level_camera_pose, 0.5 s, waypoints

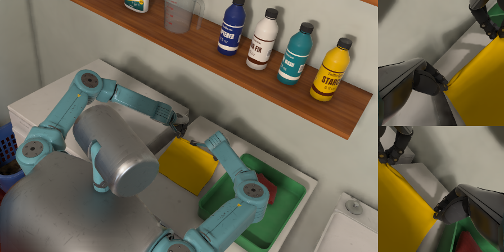R 261 1065 1012, 4 100 8, 45 -9 89, 0, tips 15 36 124, 22 49 125, 3 49 126. L 108 1065 1111, 6 100 7, -62 9 -78, 0, tips 16 -42 124, 22 -54 127, 6 -44 123. Base. Camera 1982, 9 67 74, 99 -14 0
R565766503504600508545491589000t500500500i500500500m500500500 L527766528506600507438509422000t500500500i500500500m500500500 B500500500

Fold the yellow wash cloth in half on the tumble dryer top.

R556762488514595527543469585000t505537481i496474486m502486492 L517762513519595524440531426000t504465481i496528486m499507496
